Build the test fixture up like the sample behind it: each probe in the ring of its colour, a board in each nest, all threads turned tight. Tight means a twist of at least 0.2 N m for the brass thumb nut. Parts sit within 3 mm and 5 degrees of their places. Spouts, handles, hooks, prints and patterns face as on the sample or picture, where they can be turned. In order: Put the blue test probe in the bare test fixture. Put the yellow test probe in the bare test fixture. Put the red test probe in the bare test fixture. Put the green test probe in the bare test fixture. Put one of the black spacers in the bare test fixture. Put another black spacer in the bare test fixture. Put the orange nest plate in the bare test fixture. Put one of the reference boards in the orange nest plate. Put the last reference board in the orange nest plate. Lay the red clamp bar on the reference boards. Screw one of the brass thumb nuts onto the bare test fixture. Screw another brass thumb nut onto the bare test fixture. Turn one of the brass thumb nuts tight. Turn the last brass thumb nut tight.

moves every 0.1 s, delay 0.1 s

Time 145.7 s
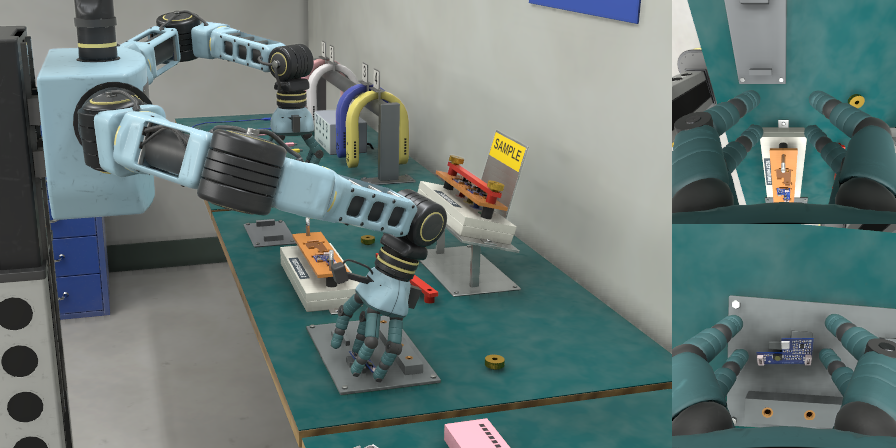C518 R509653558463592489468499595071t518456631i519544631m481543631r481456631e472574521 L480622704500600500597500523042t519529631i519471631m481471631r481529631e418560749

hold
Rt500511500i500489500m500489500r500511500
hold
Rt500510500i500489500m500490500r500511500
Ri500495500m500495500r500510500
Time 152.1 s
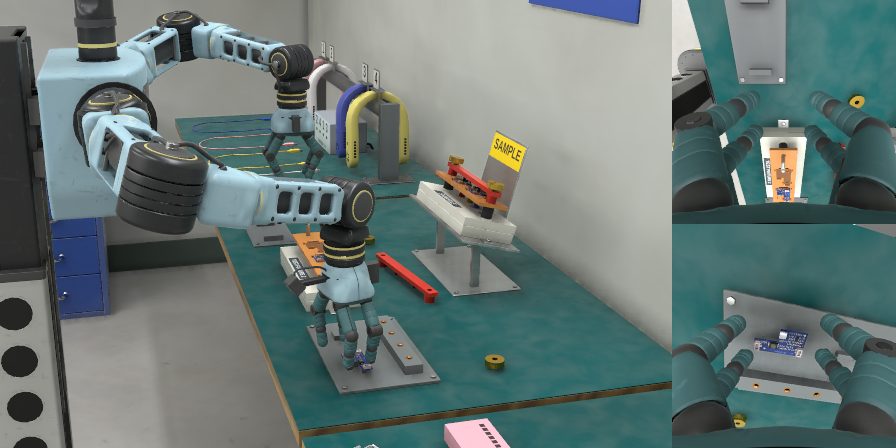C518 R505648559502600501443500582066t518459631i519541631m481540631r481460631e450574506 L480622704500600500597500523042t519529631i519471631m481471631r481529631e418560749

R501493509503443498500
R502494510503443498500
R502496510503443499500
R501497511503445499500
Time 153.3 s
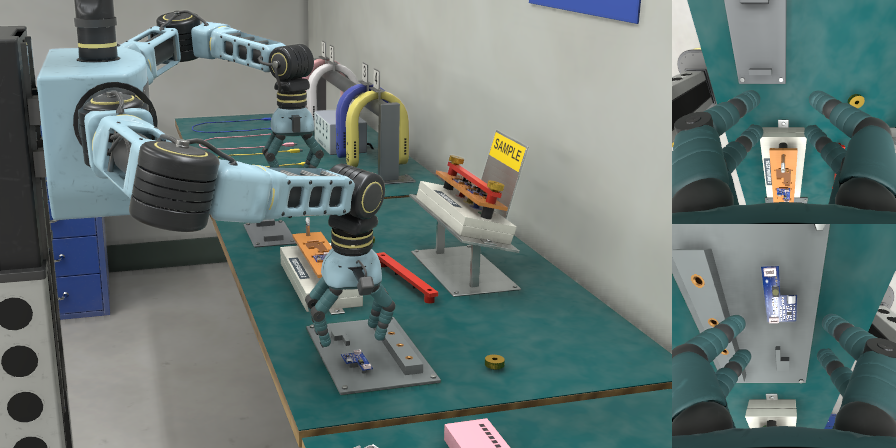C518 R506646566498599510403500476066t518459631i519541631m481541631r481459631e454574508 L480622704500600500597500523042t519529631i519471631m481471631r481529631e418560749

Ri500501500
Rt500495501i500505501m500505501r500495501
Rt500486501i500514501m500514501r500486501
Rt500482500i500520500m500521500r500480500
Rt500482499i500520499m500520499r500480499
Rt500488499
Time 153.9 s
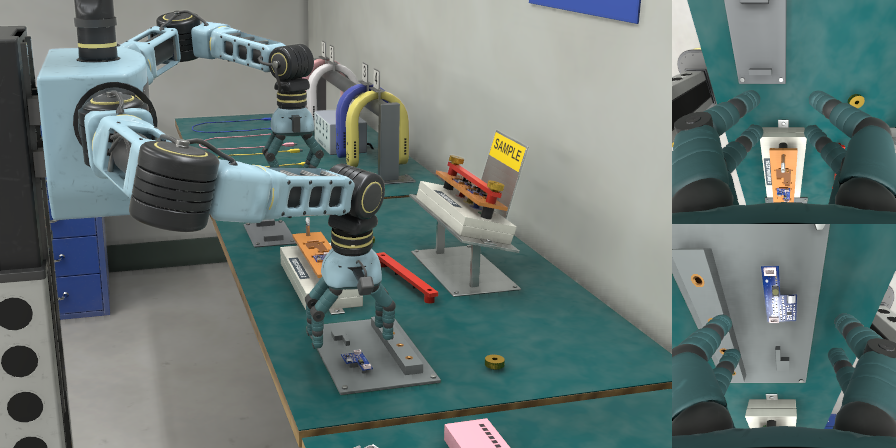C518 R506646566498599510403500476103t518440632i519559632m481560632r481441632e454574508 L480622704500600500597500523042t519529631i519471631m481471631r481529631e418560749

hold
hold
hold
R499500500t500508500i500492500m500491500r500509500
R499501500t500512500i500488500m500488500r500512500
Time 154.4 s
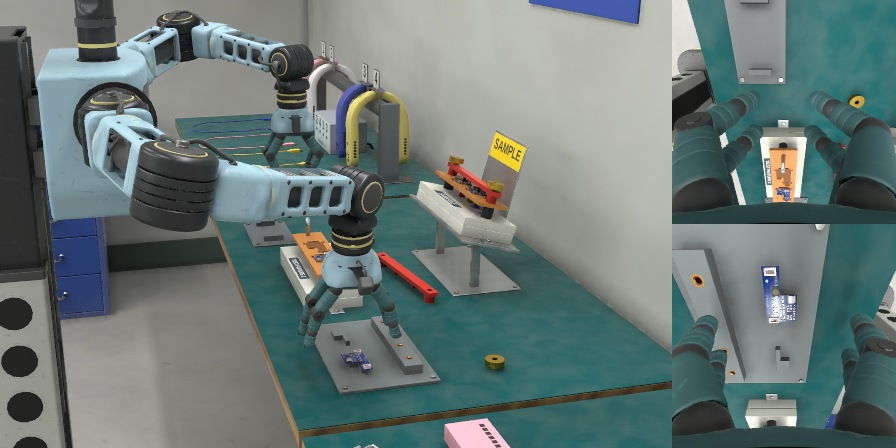C518 R506646566498599510403500476112t518436632i519565631m481564631r481436631e454574508 L480622704500600500597500523042t519529631i519471631m481471631r481529631e418560749

R499502500t500511500i500488500m500489500r500512500
R499503500t500510500i500489500m500489500r500511500
R499503500t500510500i500489500m500489500r500511500
R499504500t500510496i500489496m500489496r500511495
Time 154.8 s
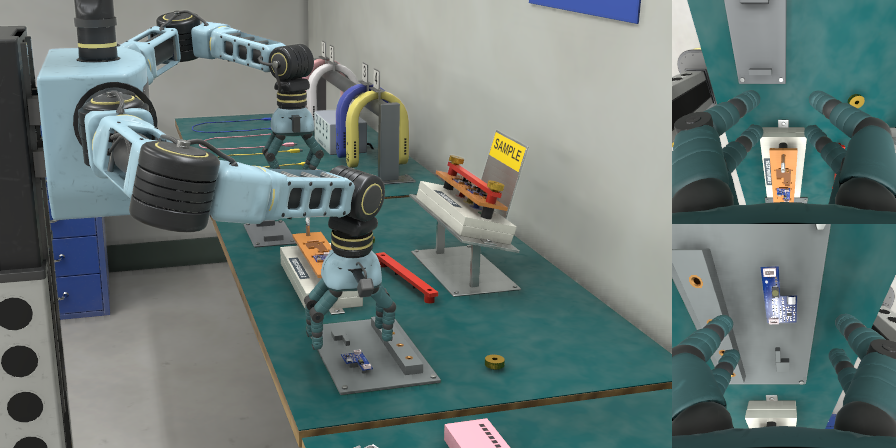C518 R506647566498599510403500476083t518451632i519550631m481550631r481450631e454574508 L480622704500600500597500523042t519529631i519471631m481471631r481529631e418560749

R500509501500499500500t500510490i500489491m500489491r500511490
R501515501t500515483i500485484m500485484r500517483
R501518501500498500500t500515484i500485484m500485484r500515484
R501517500t501511489i500488487m500488487r500511488
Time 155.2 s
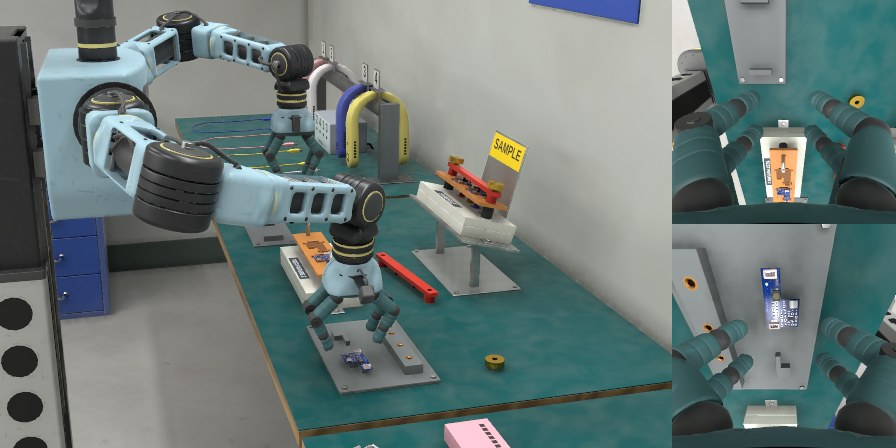C518 R507651566497599510403500475048t518469616i519533618m481533618r481468617e456575509 L480622704500600500597500523042t519529631i519471631m481471631r481529631e418560749

R500512500t500501499i500497498m500497498r500503498
Rt500509496i500486494m500487494r500513494
R499502500t500503498i500496498m500496498r500504498
Rt500510494i500486492m500486492r500514492
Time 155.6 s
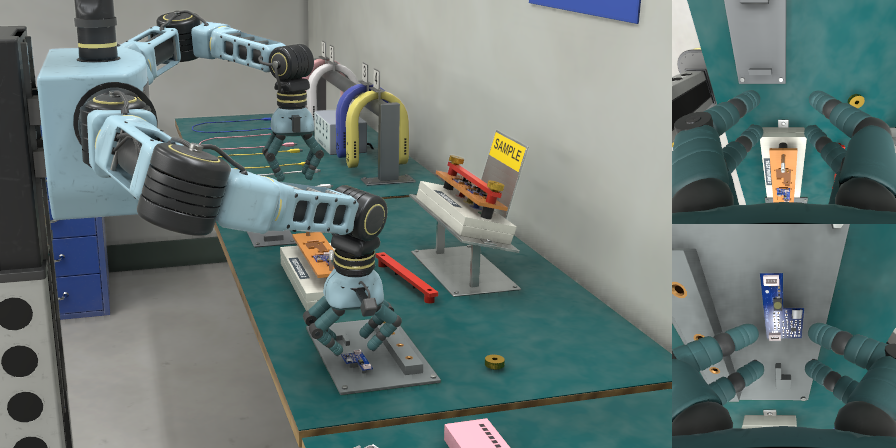C518 R507654566497599510403500474028t519477611i519522612m481522611r481479611e457575510 L480622704500600500597500523042t519529631i519471631m481471631r481529631e418560749

Rt500498499i500503498m500503498r500497499
Rt500496501i500506500m500506500r500494501
Rm500508502
hold
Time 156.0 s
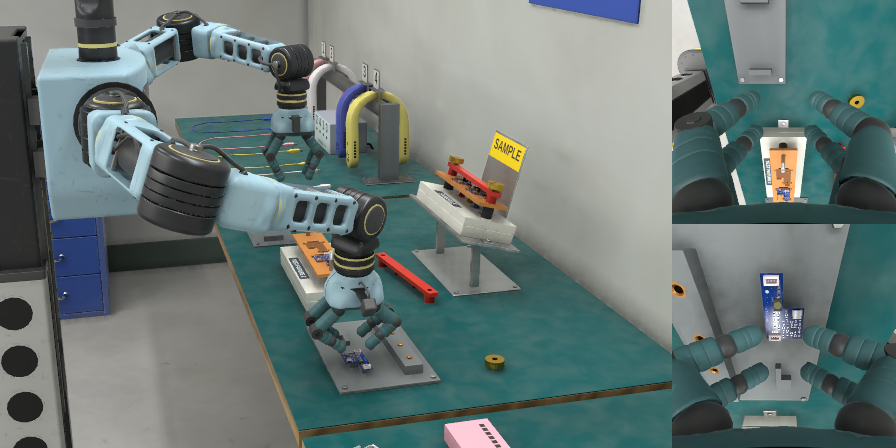C518 R507654566497599510403500474033t519475610i519524610m481525610r481476610e457575510 L480622704500600500597500523042t519529631i519471631m481471631r481529631e418560749

R499500500t500503499i500496499m500496499r500506499
R499505500i500496499m500497499r500503499
R499511499m500497499
R499511499t500506499i500495499m500494499r500506499
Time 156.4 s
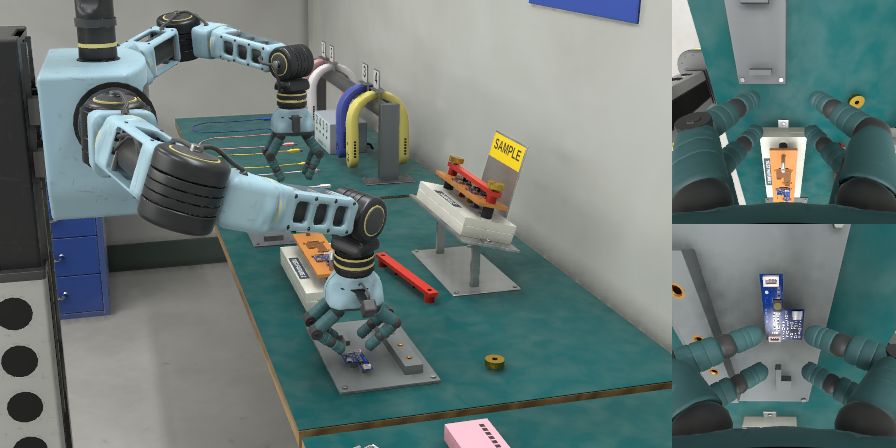C518 R507655566497599510403500474028t519477609i519522609m481523609r481478610e457575510 L480622704500600500597500523042t519529631i519471631m481471631r481529631e418560749

R499508499i500495500
Rt500505500i500495500m500495500
Rt500505500i500495500m500495500r500505500
Rt500500499i500500499m500495500r500505500
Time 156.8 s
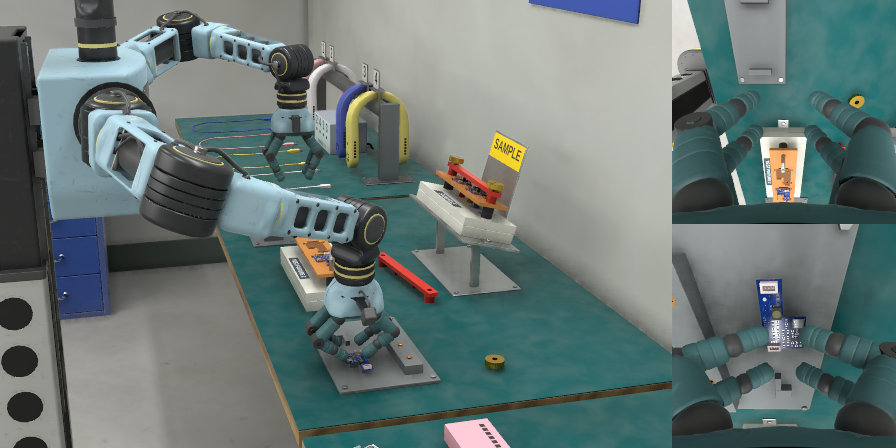C518 R507657566498599510403500474021t519482610i519519610m481517609r481484609e457576510 L480622704500600500597500523042t519529631i519471631m481471631r481529631e418560749

Rt500500499i500500499m500495500r500505500
R499502500m500495500r500505500
Rm500495500r500505500
Rm500495500r500505500
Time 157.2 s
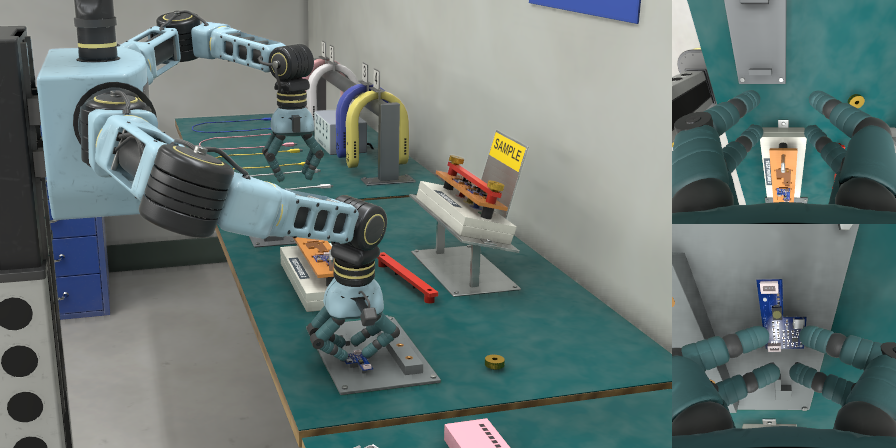C518 R507657566498600510403500474021t519482609i519519609m481511609r481490609e457576510 L480622704500600500597500523042t519529631i519471631m481471631r481529631e418560749

Rm500495500r500505500
Rm500495500r500504500
Rt500501500i500498500m500499499r500501499
Rt500503498i500495497m500497496r500503496
Rt500505497i500492496m500494494r500506494
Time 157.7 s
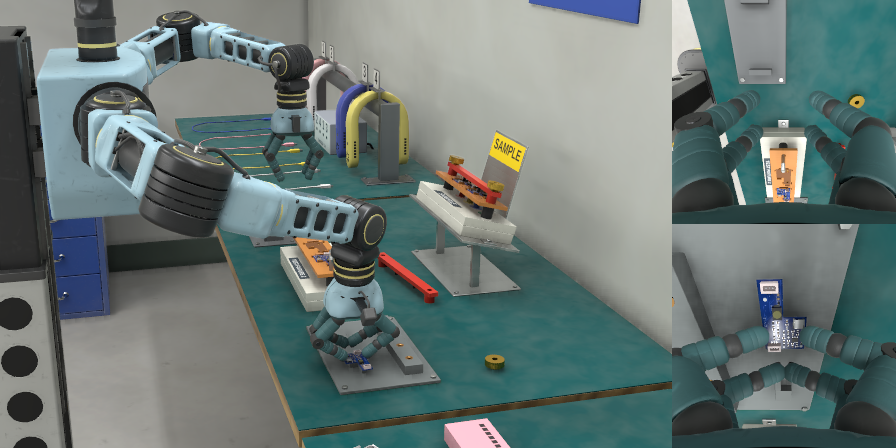C518 R507658566498600510403500474021t519482609i519519609m481506607r481495607e457576510 L480622704500600500597500523042t519529631i519471631m481471631r481529631e418560749

hold
Rt500506497i500491496r500506496
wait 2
R499488501
R498475503
R497460511
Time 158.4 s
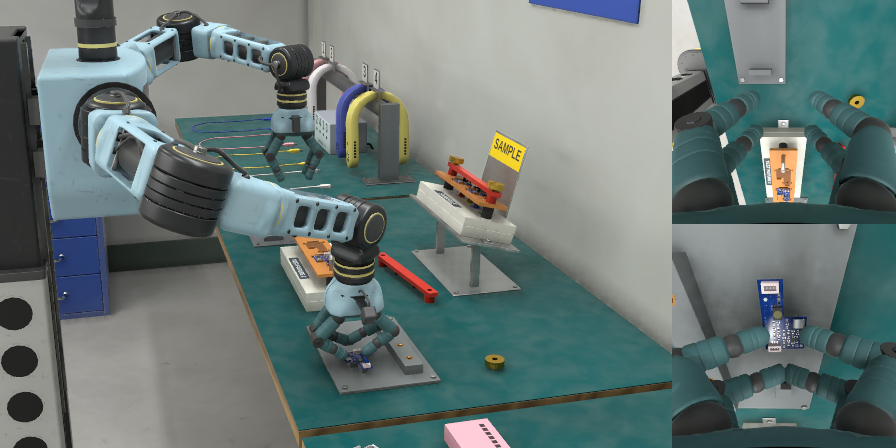C518 R507655566497599510403500474021t519482608i519519609m481506607r481495607e457575510 L480622704500600500597500523042t519529631i519471631m481471631r481529631e418560749

R495452521
R493451537
R491456550
R489466560e536489524 Le501501500
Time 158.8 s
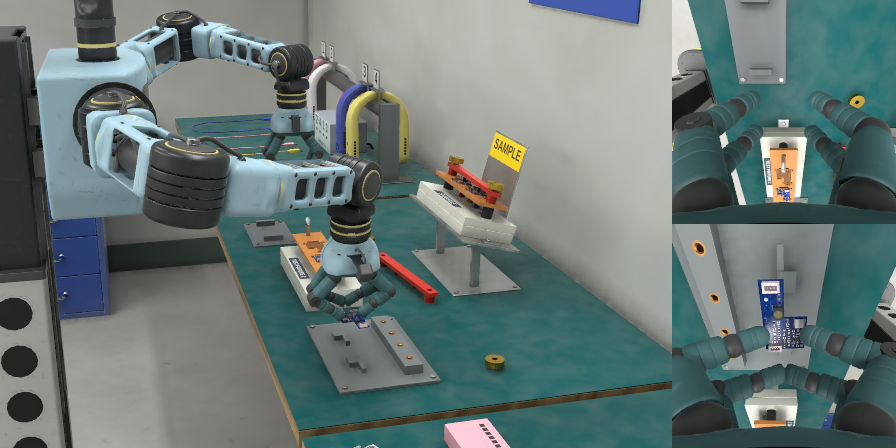C518 R505640576498599510403501474021t519482608i519519610m481506607r481495607e460573511 L480622704500600500597500523042t519529631i519471631m481471631r481529631e418560749

R487475566i500490493e542487532
R486482570500501500500e545489538
R486487572e546492545
R486490573e544492550
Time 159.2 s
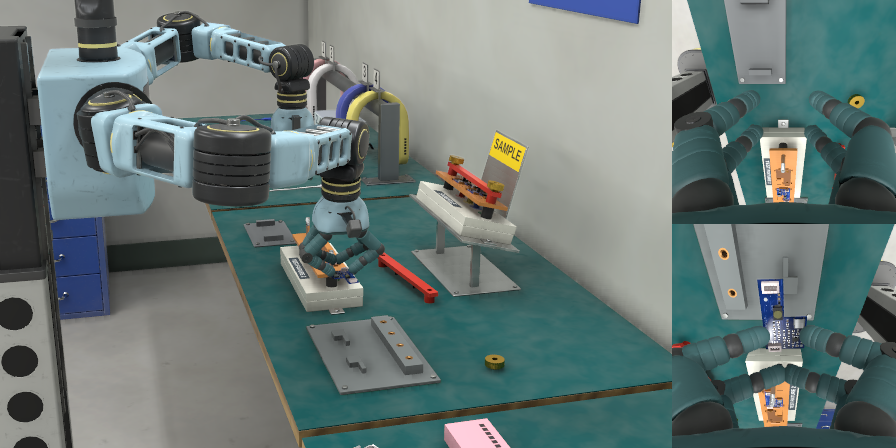C518 R502633598498600509403500475021t519482609i519519609m481506607r481495607e473570522 L480622704500600500597500523042t519529631i519471631m481471631r481529631e418560749

R486492573
R486493573
R486493573
R486494574
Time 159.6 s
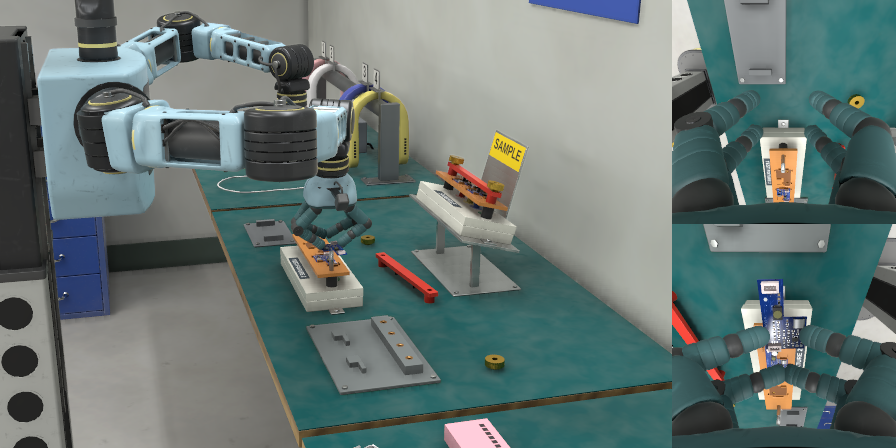C518 R497631621498600509403500475021t519482609i519519609m481506607r481495607e486568541 L480622704500600500597500523042t519529631i519471631m481471631r481529631e418560749

R486496574501501500500
R486501573
R486508571
R488518562
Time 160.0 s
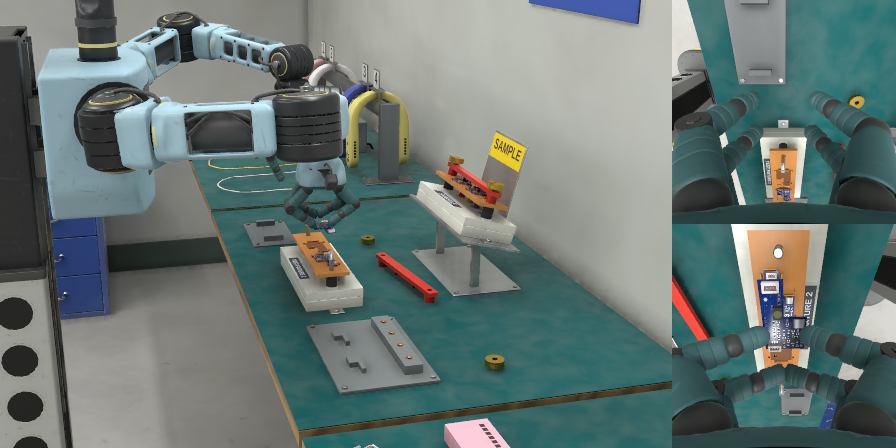C518 R493631644498600508403500476021t519482609i519519609m481506607r481495607e492568564 L480622704500600500597500523042t519529631i519471631m481471631r481529631e418560749

R490527549
R494530532
R497529518
R499520507
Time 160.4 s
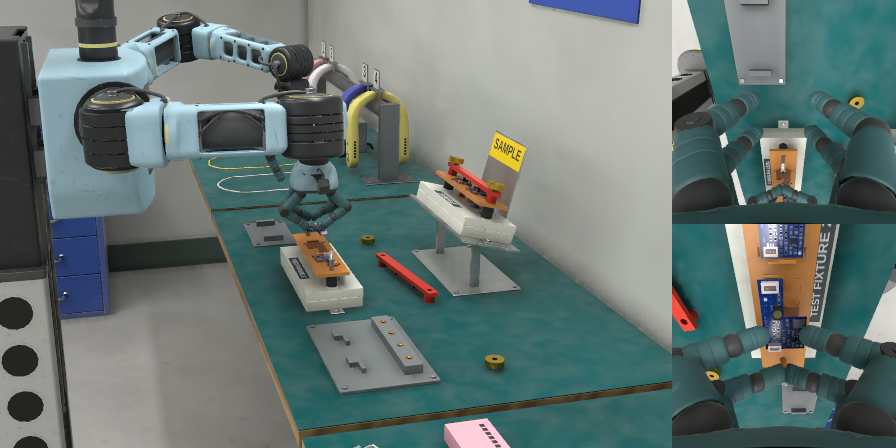C518 R491639658497600508403500476021t519482609i519519609m481506607r481495607e492572577 L480622704500600500597500523042t519529631i519471631m481471631r481529631e418560749

hold
hold
hold
hold
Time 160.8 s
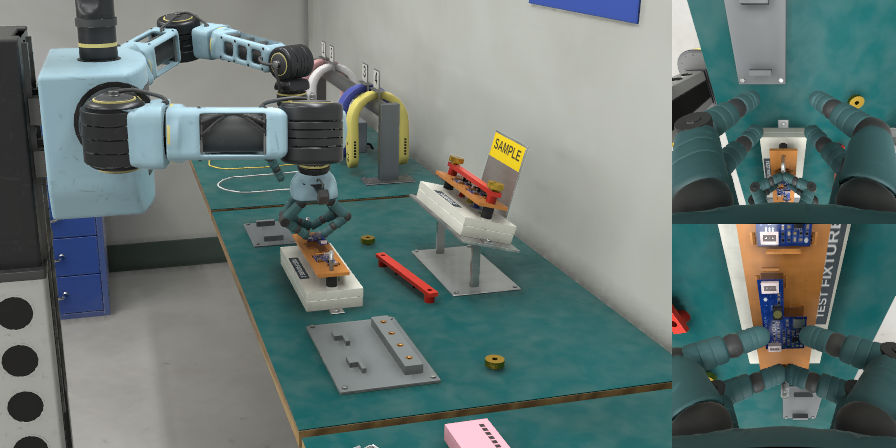C518 R491642658498600509403500476021t519482609i519519609m481506607r481495607e492574578 L480622704500600500597500523042t519529631i519471631m481471631r481529631e418560749

R499500499
hold
hold
R499500498
hold
Rt500505498
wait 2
